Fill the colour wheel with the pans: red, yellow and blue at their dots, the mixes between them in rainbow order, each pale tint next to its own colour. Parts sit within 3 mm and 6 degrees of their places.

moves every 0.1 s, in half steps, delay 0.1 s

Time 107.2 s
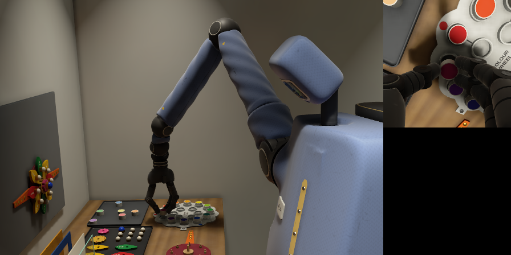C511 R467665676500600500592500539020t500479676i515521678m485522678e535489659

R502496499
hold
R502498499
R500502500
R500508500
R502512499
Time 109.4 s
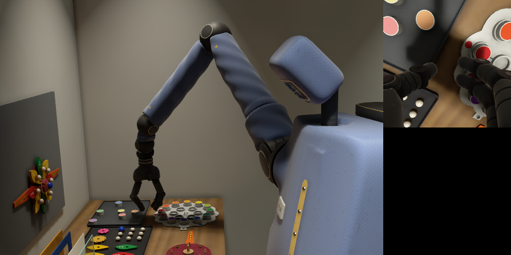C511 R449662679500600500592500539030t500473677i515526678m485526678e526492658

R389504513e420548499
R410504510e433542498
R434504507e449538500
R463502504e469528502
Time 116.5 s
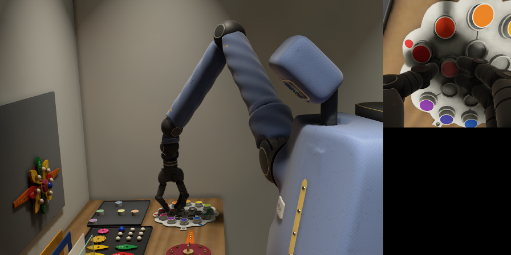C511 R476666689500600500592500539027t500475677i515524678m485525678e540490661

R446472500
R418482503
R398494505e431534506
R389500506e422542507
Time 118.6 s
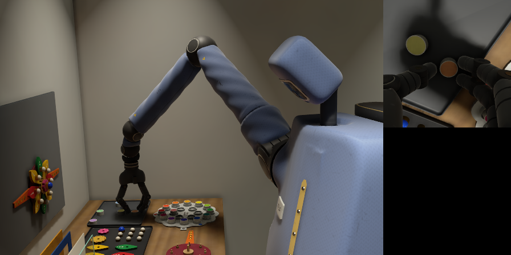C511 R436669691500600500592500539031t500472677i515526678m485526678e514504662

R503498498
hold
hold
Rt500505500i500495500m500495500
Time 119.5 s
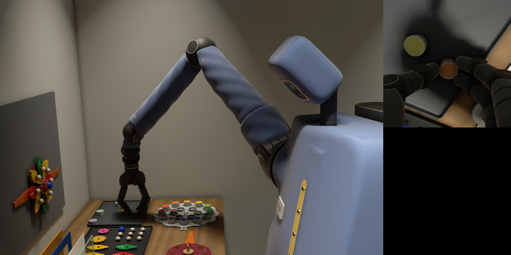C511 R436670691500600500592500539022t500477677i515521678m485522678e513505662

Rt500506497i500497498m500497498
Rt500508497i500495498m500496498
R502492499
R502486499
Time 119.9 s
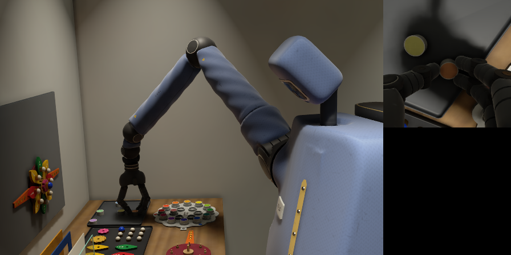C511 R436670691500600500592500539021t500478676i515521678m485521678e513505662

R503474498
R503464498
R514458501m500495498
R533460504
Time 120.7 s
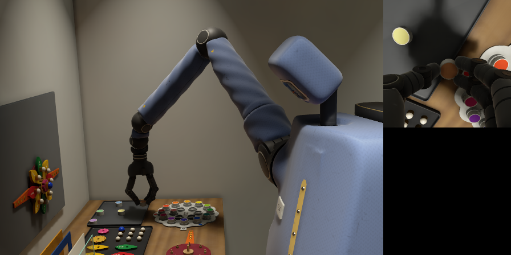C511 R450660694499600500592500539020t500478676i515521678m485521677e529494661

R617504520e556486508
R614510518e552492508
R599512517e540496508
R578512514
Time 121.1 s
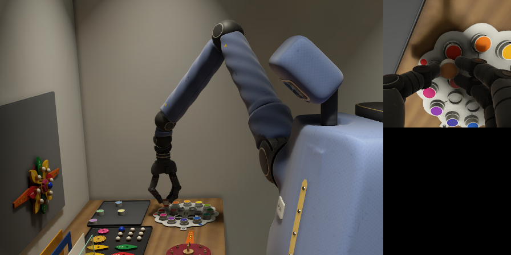C511 R471662698499600500592501539020t500478676i515521678m485521677e540491661

R554512507
R530508503
R514502501
hold
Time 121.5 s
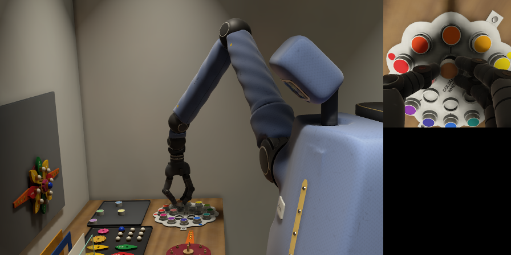C511 R483665700499600500592501539020t500478676i515521678m485521677e545490662

hold
hold
R502502499
R502508499
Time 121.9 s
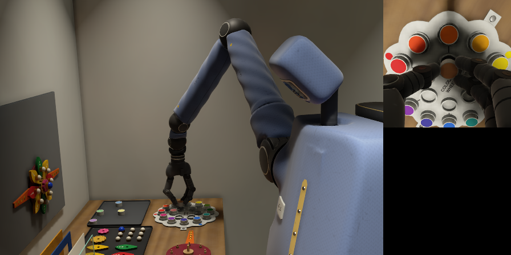C511 R484665700500600500592500539020t500478676i515521678m485521677e545490662

R503512498
R503514498
R502512499
R502508499
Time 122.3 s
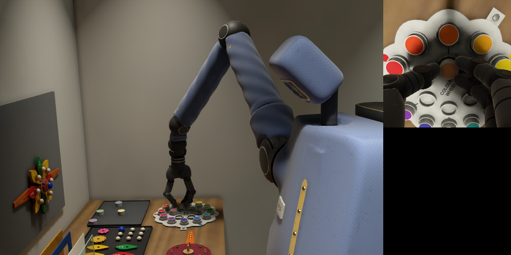C511 R484668700500600500592500539020t500478676i515521678m485521677e544492664

R502502499
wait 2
R502496499t500503499i500497499m500497499
R502494499t500501500i500499500m500499500
R502488499t500499500i500502500m500502500
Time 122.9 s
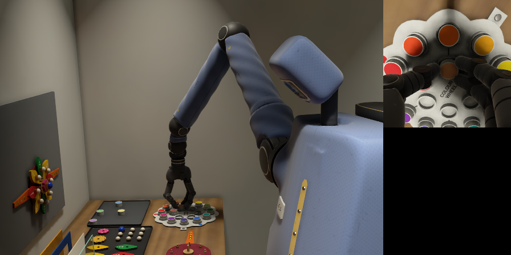C511 R484669700500600500592500539020t500478676i515521677m485521677e544493664

R501482497t500497500i500503500m500503500
R497472495t500497500i500503500m500504500
R487466494
R461468486499500503500t500498500i500502500m500501500
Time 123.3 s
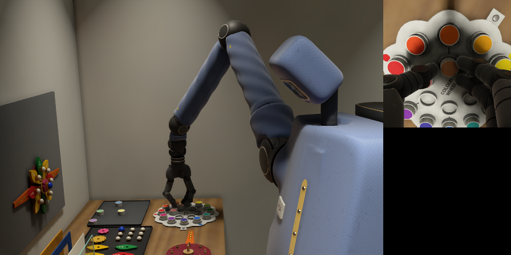C511 R484666700500600500592500539026t500475677i515523678m485524678e544491663

R433476475t500498500
R408488467
R393494462499500503500i500501500m500501500e438528505
R386498459
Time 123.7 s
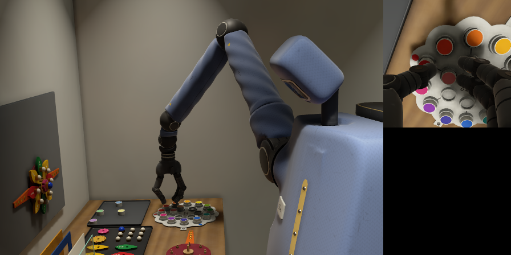C511 R471662696499600500592501539030t500473677i515525678m485525678e540491662

R388496458499500503500
R388496458499500503500
R388496458498500504500
R386496459499500505500
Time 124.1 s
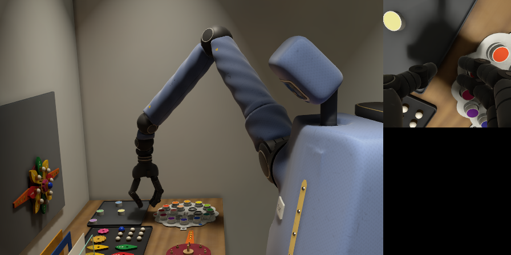C511 R446662687498600499592502539031t500473677i515526678m485526678e526496661

R386496459e424534490
R388498458e418536484
R388500458498500504500e419538481
R393502462499500505500
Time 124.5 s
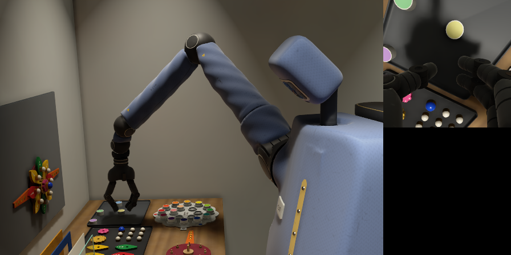C511 R422662679497600499592504539031t500473677i515526678m485526678e510502658

R398504463499500505500
R418506468
R439506476
R466502486500500504500
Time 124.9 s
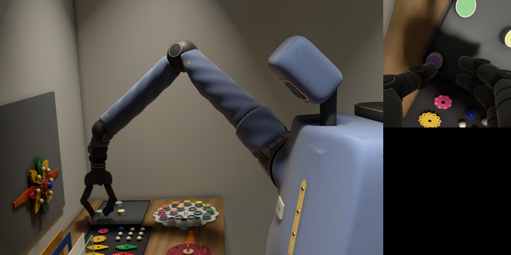C511 R401664672495600497592505539031t500473677i515526678m485526678e495508653

R484500493
R499498498499500503500
R502496499
hold
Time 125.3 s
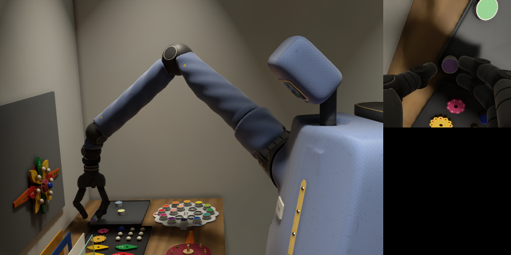C511 R396665670494600497592507539031t500473677i515526678m485526678e492510652

hold
R502502499
R503508498
R503514498
R503518498
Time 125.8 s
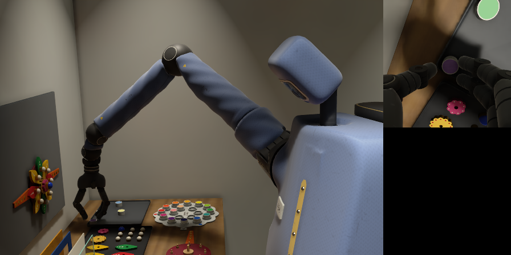C511 R395666670493600497592507539031t500473677i515526678m485526678e491511652

R503516498
R503512498
hold
hold
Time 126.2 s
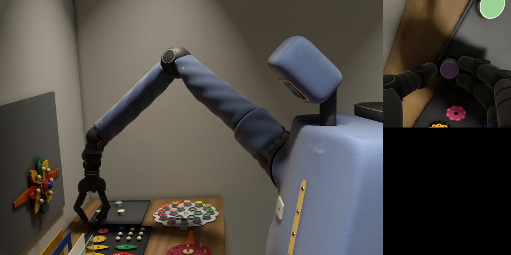C511 R396670670494600497592507539031t500473677i515526678m485526678e490513653

hold
R502496499
Rt500505500i500496500m500497500
Rm500496500
Rt500505500i500496500m500496500
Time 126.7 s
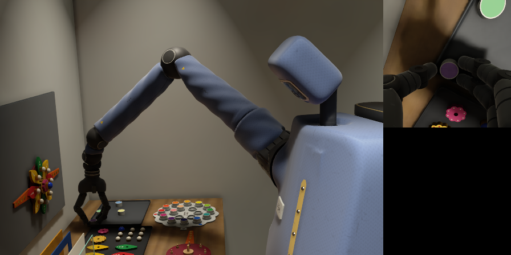C511 R396670670493600497592507539029t500474677i515525678m485526678e490513653

Rt500505500i500496500m500496500
Rt500500499i500496500m500496500
Rt500502499i500500501m500501500
Rt500505498i500499499m500499499
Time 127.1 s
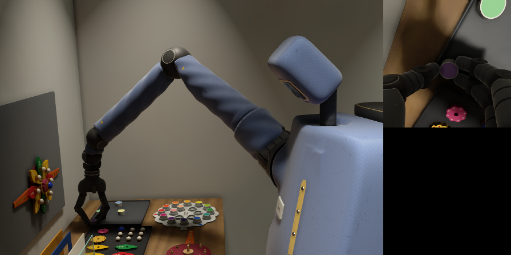C511 R396670670493600497592507539022t500477677i515521678m485522678e490513653

Rt500508498i500497499m500497499
Ri500496498
R502488499t500506498
R503480498
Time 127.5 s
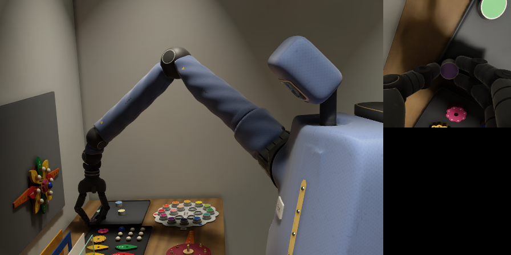C511 R396670670493600497592507539021t500479676i515522678m485522678e490513653

R503468498m500496499
R509460499
R526458501
R548462502
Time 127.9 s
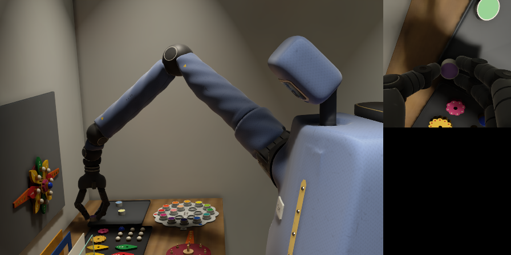C511 R396665670493600497592507539020t500479676i515522678m485522678e493510652

R579474506501500497500
R603486508
R617494509502500496500
R622496508i500495498
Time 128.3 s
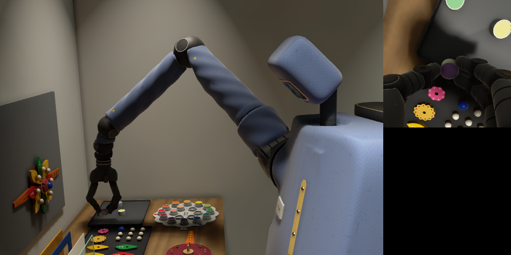C511 R411660672494600498592507539020t500479676i515522678m485522678e505503656

R622496508500500496500t500506498m500495498
R623496510500500496500t500507498i500494498m500494498e567476514
R621496511501500495500e562474507
R620496509e561474505
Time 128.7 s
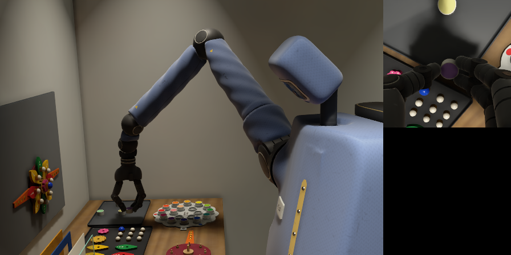C511 R439660674495600498592505539020t500479676i515521677m485522678e526494660

R622500508502500496500e561478505
R623502510502500496500e558480503
R618506510e552484501
R610510508500500496500t500506498i500495499m500496499
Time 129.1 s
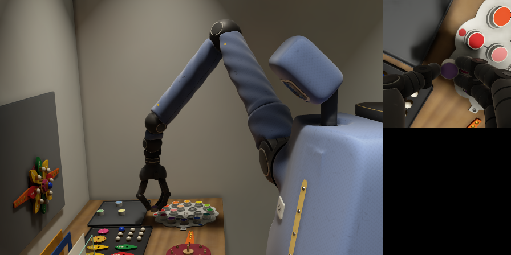C511 R461661676497600499592503539020t500479677i515521677m485522678e537490660

R589512507t500505498i500496499
R567512506502500496500t500506498i500495499
R542510503502500496500t500505499i500496499
R521504499
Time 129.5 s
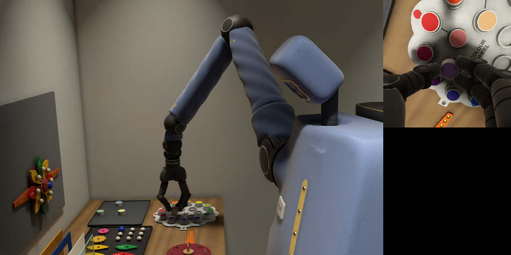C511 R480663677498600500592502539020t500479677i515521678m485522678e546487660

R508500498
Rt500505498
hold
hold
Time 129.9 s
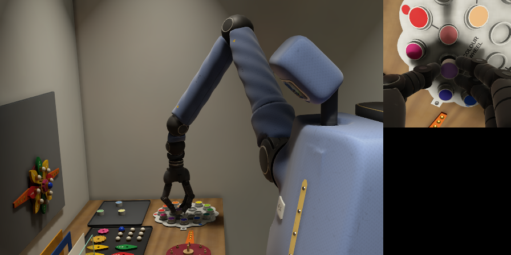C511 R483665677500600500592500539020t500479677i515521678m485522678e547487660

R501502497
R499508498
R500514500
R500516500
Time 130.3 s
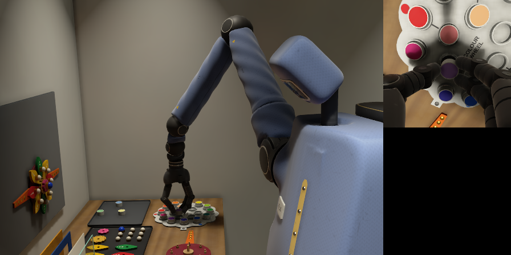C511 R483666677500600500592500539020t500479677i515521678m485522678e546488660

R502514499
R502510496
hold
R502500499
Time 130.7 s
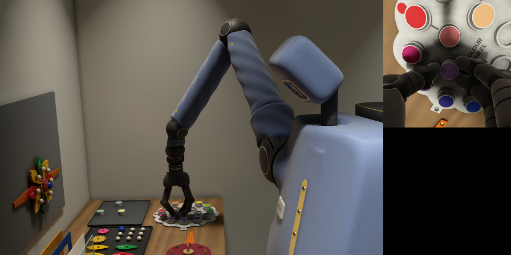C511 R483669677500600500592500539020t500479677i515521678m485522678e545490662

hold
hold
R502498499t500503499i500498499m500498499
R502496499t500501500i500499500m500499500
R502490499t500498500i500502500m500502500
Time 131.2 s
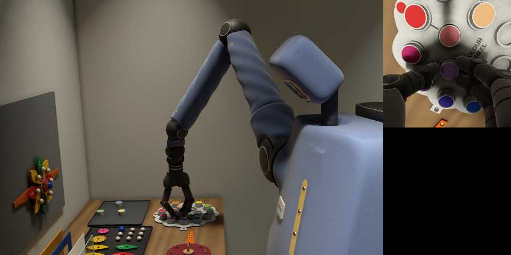C511 R483669677500600500592500539020t500479677i515521678m485522677e544490662

R502482499t500497500i500503500m500503500
R497472499t500496500i500504500m500504500
R487468501t500496500
R461470509m500501500
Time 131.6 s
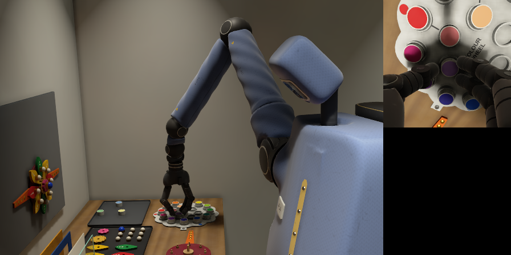C511 R482666678500600500592500539026t500475677i515524678m485525678e546488661

R435476516e463512501
R411486523e443524506
R397492527e433536513
R391496528e429542515
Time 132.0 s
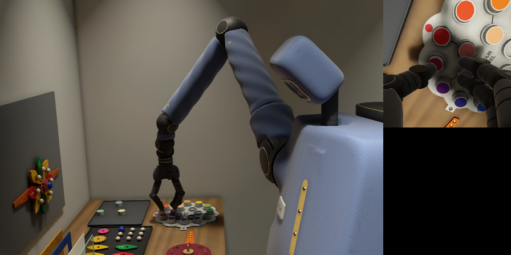C511 R470662681500600500592500539031t500473677i515526678m485526678e539489660

R391496528e427544511
R391496528e425546508
R393498527e422550507
R394502526e422550503
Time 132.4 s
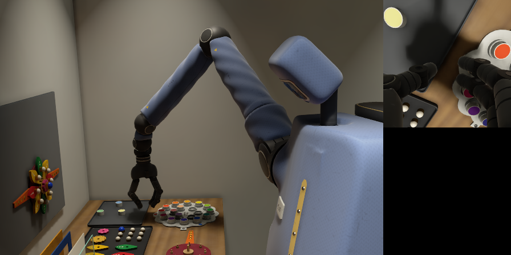C511 R446662688501600500592500539031t500473677i515526678m485526678e524497661

R401504525e423550500
R421506520e436546499
R442504516
R467502511
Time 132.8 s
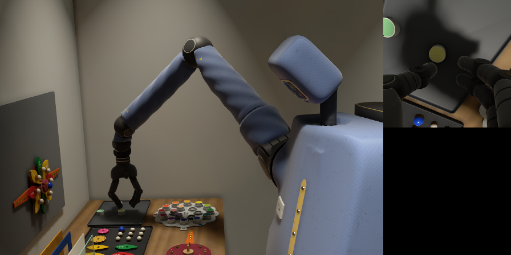C511 R425664693501600500592499539031t500473677i515526678m485526678e509505660

R486498504
R497498499
hold
hold
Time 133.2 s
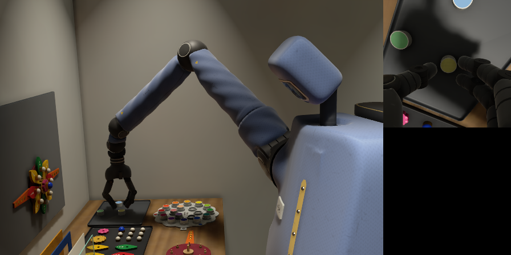C511 R420664695500600500592500539031t500473677i515526678m485526678e506508660

hold
R503502498
R505508497
R503516498
R502520499
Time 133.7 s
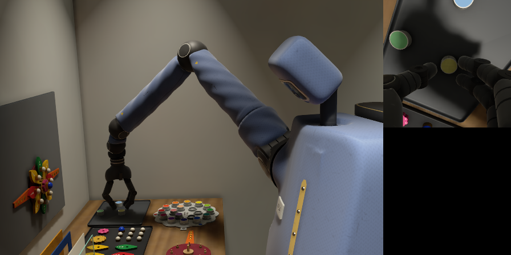C511 R421666695500600500592500539031t500473677i515526678m485526678e505508660

R502518499
R503512498
R503504498
hold
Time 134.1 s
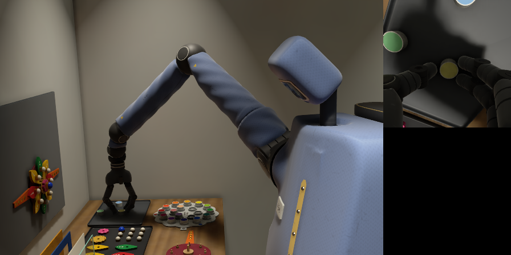C511 R421670695500600500592500539031t500473677i515526678m485526678e504511661

hold
Rt500505499i500496500m500497500
Rt500506499m500496500
Rt500506500i500495500
Rt500504500i500495500m500496500
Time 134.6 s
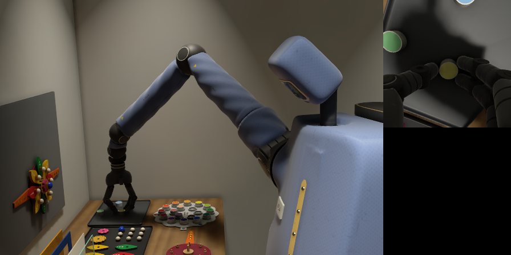C511 R421670695500600500592500539025t500476676i515523678m485524678e504511661

Rt500499500i500499500m500496500
Rt500502499i500499499m500499500
Rt500506498i500497499m500498499
Rt500509497i500495498m500496498
hold
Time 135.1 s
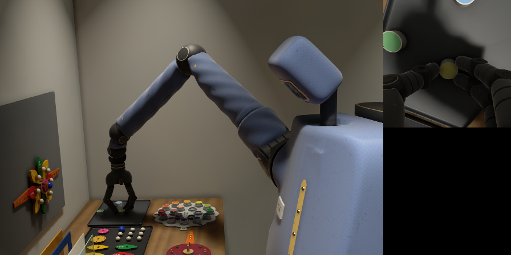C511 R421670695500600500592500539022t500478676i515522678m485522678e504511661

R501488497i500494498m500494498
R501480497
R503468498
R509460499500498500500
